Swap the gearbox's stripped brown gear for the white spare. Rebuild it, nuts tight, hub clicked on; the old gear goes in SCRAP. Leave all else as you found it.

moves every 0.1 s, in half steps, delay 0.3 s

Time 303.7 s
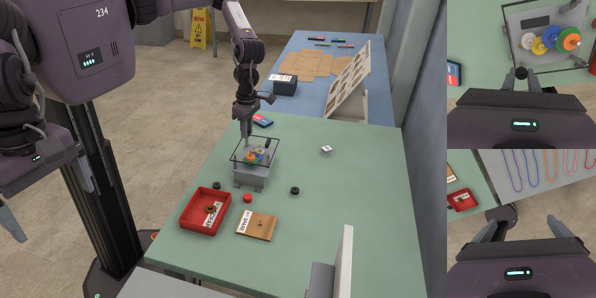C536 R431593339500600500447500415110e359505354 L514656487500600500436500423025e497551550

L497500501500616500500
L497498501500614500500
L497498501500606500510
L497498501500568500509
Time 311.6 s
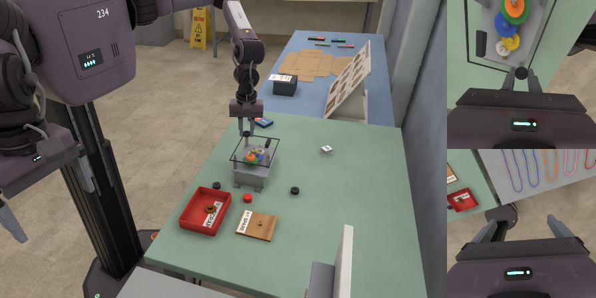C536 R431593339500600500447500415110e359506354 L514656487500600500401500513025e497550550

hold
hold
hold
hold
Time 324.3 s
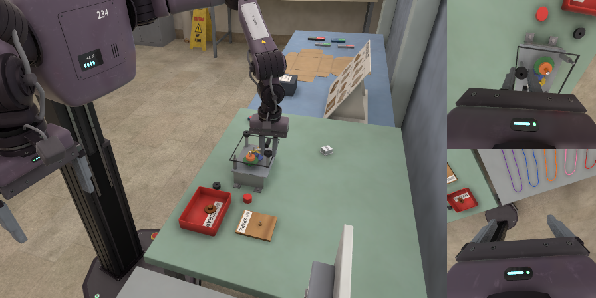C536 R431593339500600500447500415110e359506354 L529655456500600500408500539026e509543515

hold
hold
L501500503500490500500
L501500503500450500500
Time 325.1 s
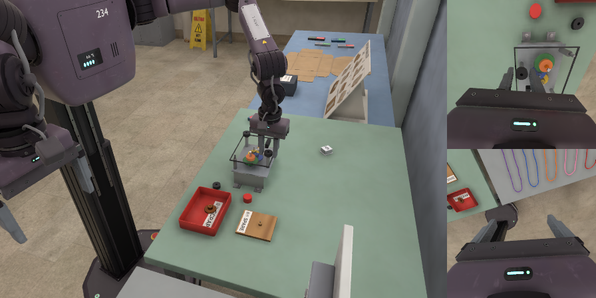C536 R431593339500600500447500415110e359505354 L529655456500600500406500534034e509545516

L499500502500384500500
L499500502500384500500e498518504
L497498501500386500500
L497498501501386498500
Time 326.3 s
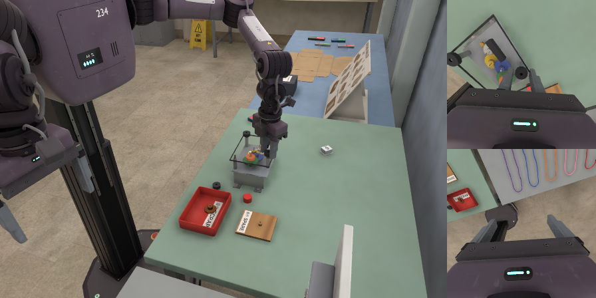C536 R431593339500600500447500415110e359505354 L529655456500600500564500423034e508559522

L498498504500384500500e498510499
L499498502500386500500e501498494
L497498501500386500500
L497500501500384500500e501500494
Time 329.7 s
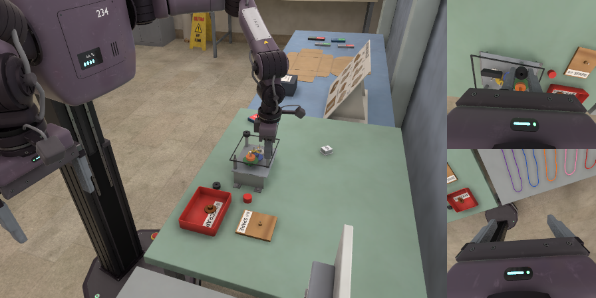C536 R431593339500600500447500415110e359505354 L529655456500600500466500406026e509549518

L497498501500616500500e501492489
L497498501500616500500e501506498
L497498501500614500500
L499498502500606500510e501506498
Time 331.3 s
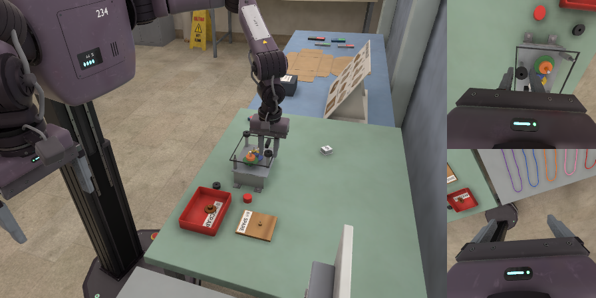C536 R431593339500600500447500415110e359505354 L529655456500600500403500524034e509547517

L496498503500384500500e500514500
L499500502500386500500
L500498500501386498500
L499500502500384500500
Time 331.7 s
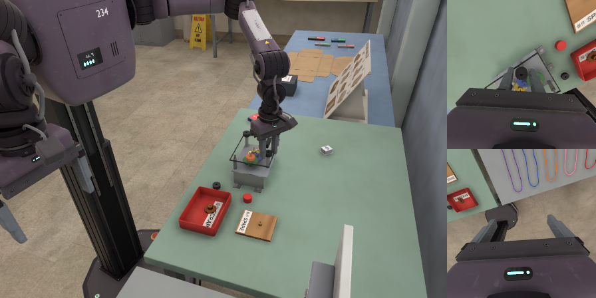C536 R431593339500600500447500415110e359505354 L529655456500600500419500441034e509552520

L499500502500384500500
L498500504500384500500
L497498501500386500500
L497498501500386500500e498512499
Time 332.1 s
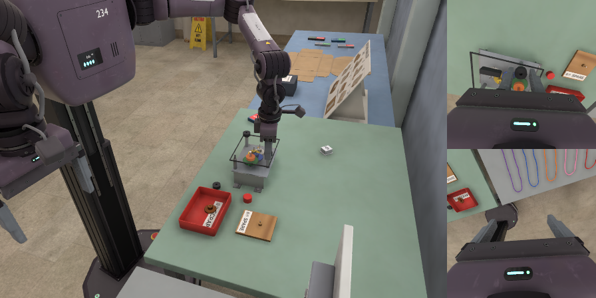C536 R431593339500600500447500415110e359505354 L529655456500600500482500402034e508556521

L499498502500384500500
L499498502500386500500
L496500503500386500500
L498500504500384500500e499512493
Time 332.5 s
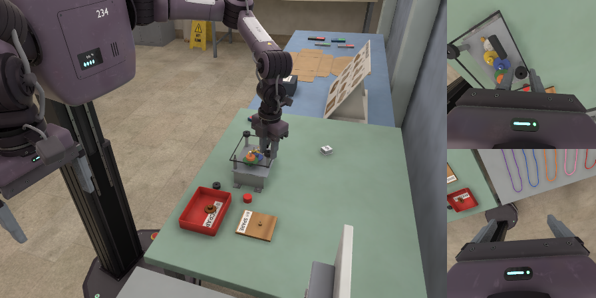C536 R431593339500600500447500415110e359505354 L529655456500600500572500431034e508560522

L499498502500384500500e502496492
L500498500500386500500
L497498501500386500500e502500492
L496500503500384500500
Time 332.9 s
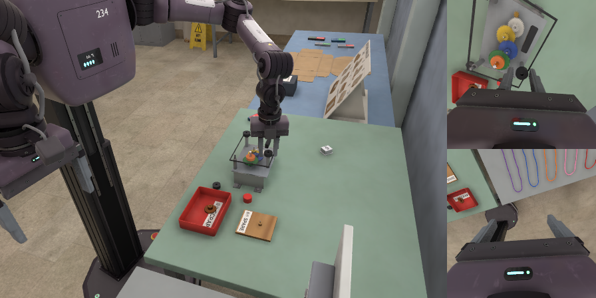C536 R431593339500600500447500415110e359505354 L529655456500600500599500511034e507563523

L499498502498384499500e500508496
L498500504500392500466
L499498502500434500500
hold
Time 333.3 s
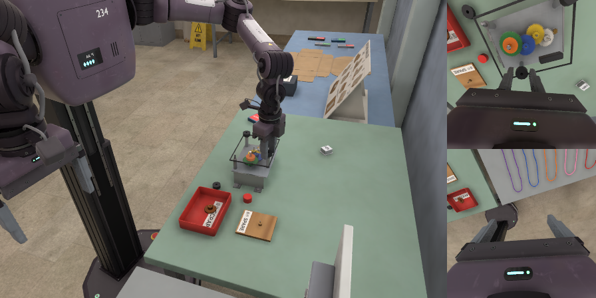C536 R431593339500600500447500415110e359505354 L529655456500600500556500583034e507563522

L499498502500496500500
hold
hold
hold
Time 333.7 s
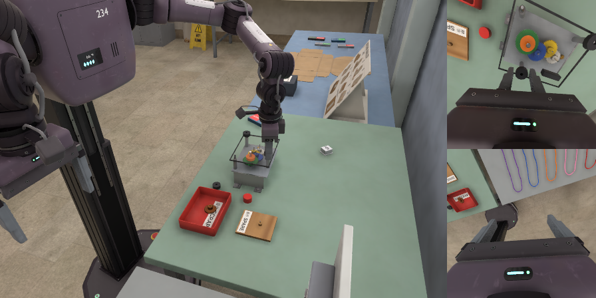C536 R431593339500600500447500415110e359505354 L529655456500600500508500600034e507565523

hold
L497498501500550500500
L497498501500598500500e504486491
L497498501500614500500
L497498501500614500500
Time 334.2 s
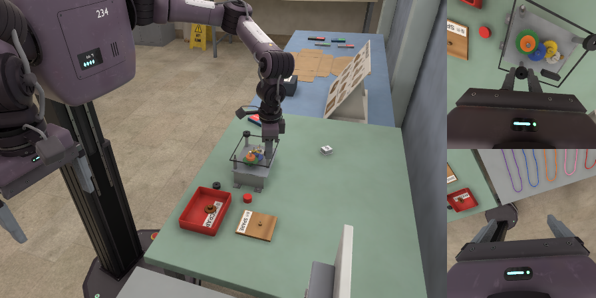C536 R431593339500600500447500415110e359505354 L529655456500600500507500600026e507565523

L497498501500616500500e504482491
L497498501500616500500
L497498501500614500500
L497498501500616500500e504480491
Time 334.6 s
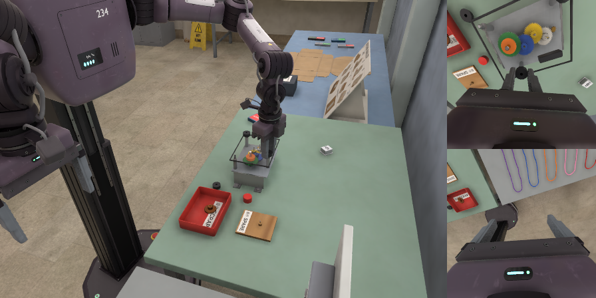C536 R431593339500600500447500415110e359505354 L529655456500600500576500565026e507562522

L497498501500616500500
L497498501500616500500
L497498501500616500500
L499498502500614500500e505478482
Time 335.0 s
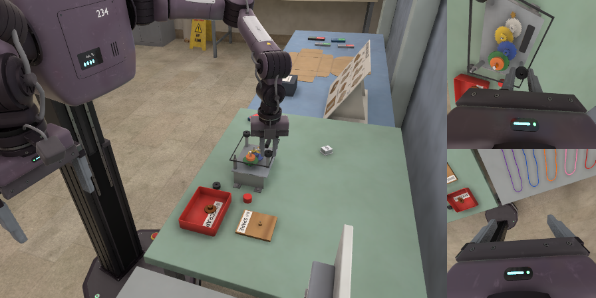C536 R431593339500600500447500415110e359505354 L529655456500600500599500483026e508558521

L499498502500614500500
L499498502500616500500
L499498502500616500500
L497498501500614500500
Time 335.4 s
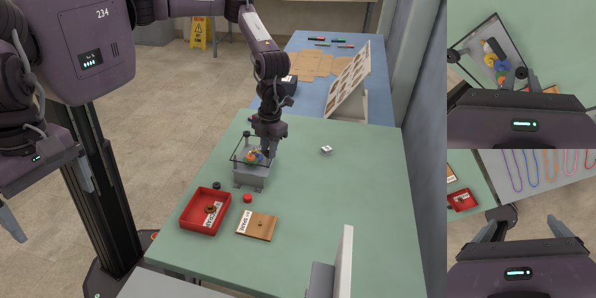C536 R431593339500600500447500415110e359505354 L529655456500600500559500420026e509554520

Re506498501 L497498501500614500500e504476479
L497498501500616500500
L497498501500616500500
L497498501501616498500
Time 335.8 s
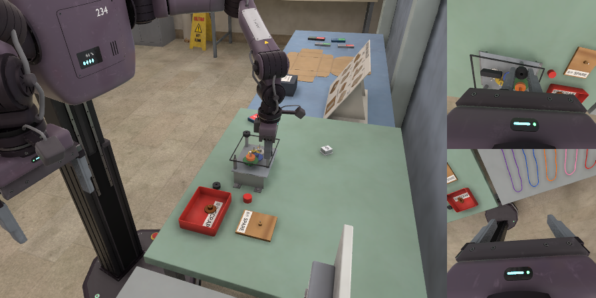C536 R431593339500600500447500415110e359505354 L529655456500600500467500406026e509550518

L497498501500614500500e501492489
L497498501500614500500e501506498
L497498501500616500500
L497498501500608500510e501502494
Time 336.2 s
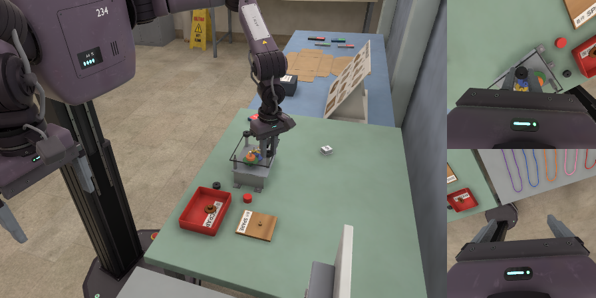C536 R431593339500600500447500415110e359505354 L529655456500600500406500466026e509544516

L497498501500566500508
L497498501500524500500
hold
L499500502500492500500
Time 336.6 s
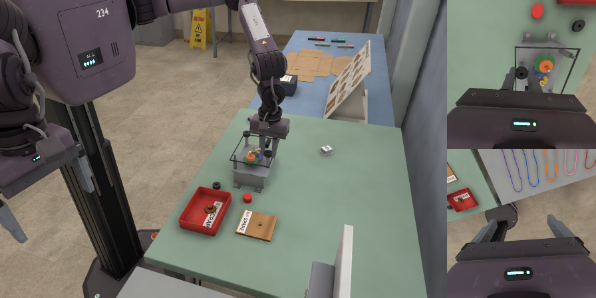C536 R431593339500600500447500415110e359505354 L529655456500600500408500539026e509544515

L499500502500450500500
L500498504500406500500
L500498504500388500500
L499500502500386500500
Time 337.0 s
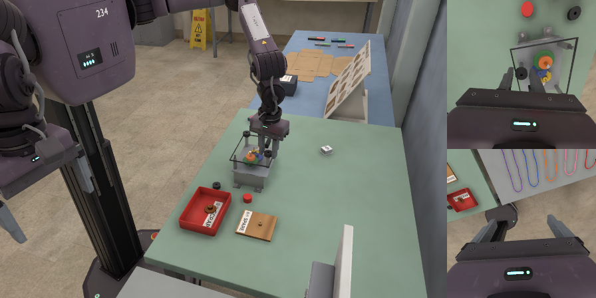C536 R431593339500600500447500415110e359505354 L529655456500600500417500555034e509545515

L499500502501386498500
L499498502501384498500
L497498501500384500500
L497500501500386500500e498516499
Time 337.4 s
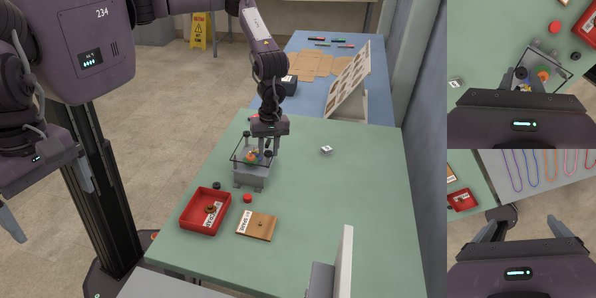C536 R431593339500600500447500415110e359505354 L529655456500600500402500481034e509550518

Re508502497 L498500504500386500500
L499498502498384499500
L498500504500384500500
L499498502500386500500e499512497
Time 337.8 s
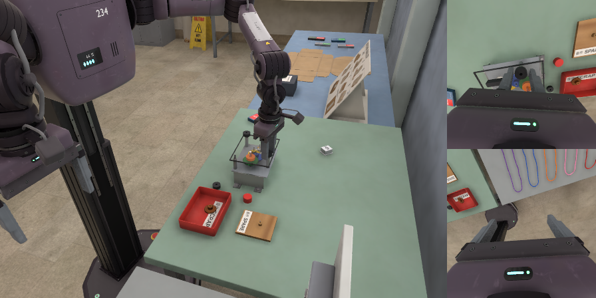C536 R431593339500600500447500415110e359504354 L529655456500600500452500413034e509554520

L499500502500386500500
L498498499500384500500
L497498501500384500500
L498498504500386500500
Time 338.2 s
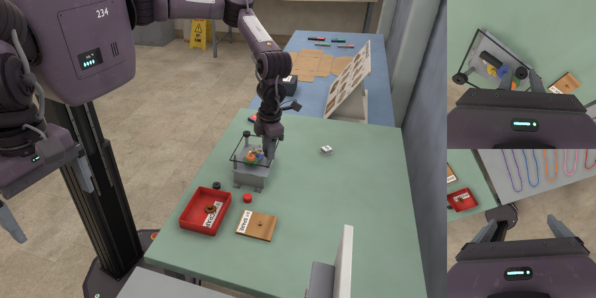C536 R431593339500600500447500415110e359505354 L529655456500600500536500407034e508559522

L498500504500386500500e498514495
L499500502500384500500
L497498501500384500500e502498492
L496500503500386500500
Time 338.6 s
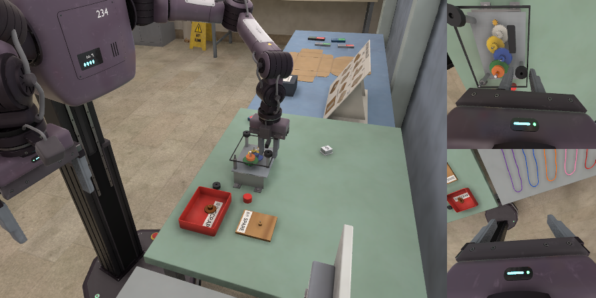C536 R431593339500600500447500415110e359505354 L529655456500600500595500467034e507563523

L500498500500386500500e503498490
L499498502500384500500
L499498502500384500500e500506496
L498500504500392500466
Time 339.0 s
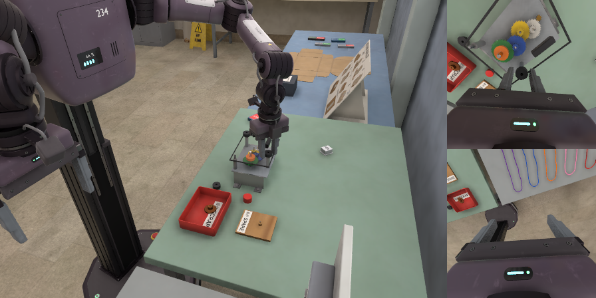C536 R431593339500600500447500415110e359505354 L529655456500600500586500551034e507564523

L499498502500434500500
L497498501500478500500
hold
L497498501498500499500
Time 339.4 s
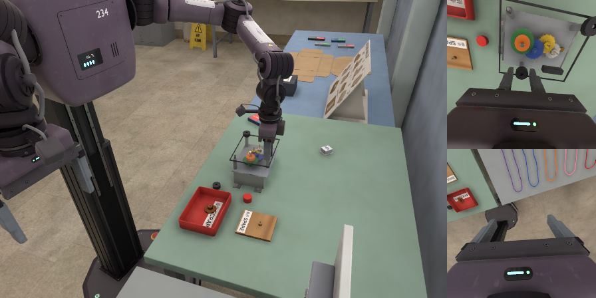C536 R431593339500600500447500415110e359505354 L529655456500600500518500598034e507565523

hold
hold
hold
L497500501499548502500
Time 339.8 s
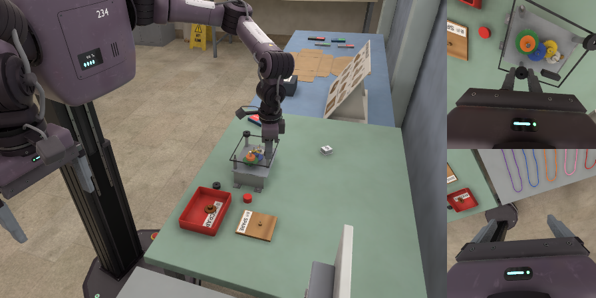C536 R431593339500600500447500415110e359505354 L529655456500600500508500600026e507565523

L497500501499596502500
L497500501500614500500e505482489
L497500501500616500500
L497500501500614500500
L497500501500616500500
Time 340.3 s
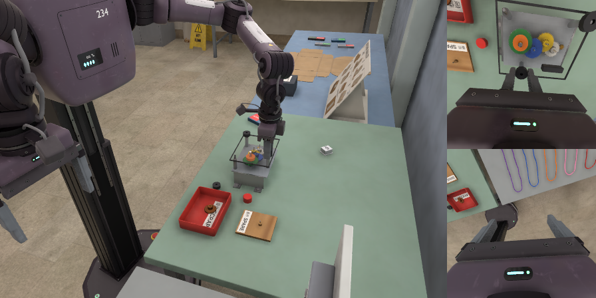C536 R431593339500600500447500415110e359505354 L529655456500600500542500591026e507564523

L497500501500616500500e505480489
L497500501500614500500
L497500501500616500500
L497500501500616500500
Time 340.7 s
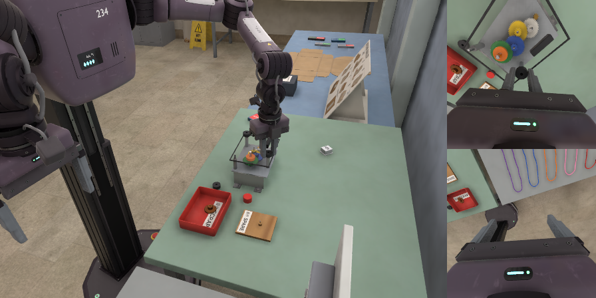C536 R431593339500600500447500415110e359505354 L529655456500600500597499526026e508561522

L497500501500616500500e504480488
L497500501500614500500
L497500501500616500500
L497500501500616500500
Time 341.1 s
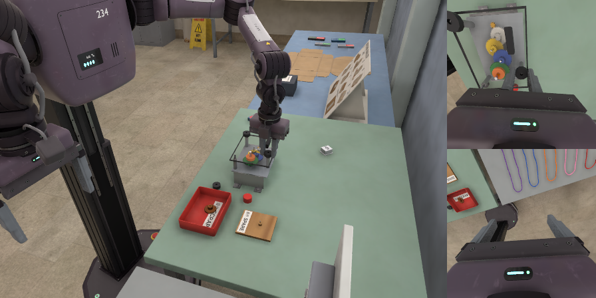C536 R431593339500600500447500415110e359505354 L529655456500600500582500443026e508556521

L497500501500616500500e505478480
L497500501500616500500
L497500501500614500500
L497500501500614500500
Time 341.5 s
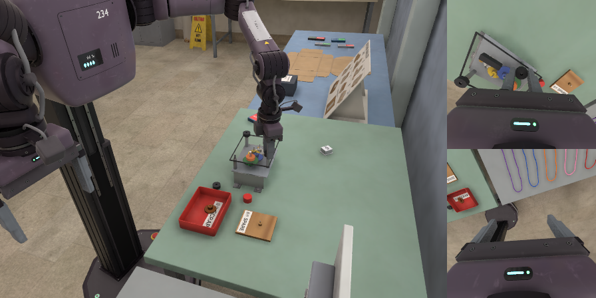C536 R431593339500600500447500415110e359506354 L529655456500600500509500400026e509552519

L497500501500616500500
L497500501500616500500
L497500501500614500500
L497500501500614500500e501496489
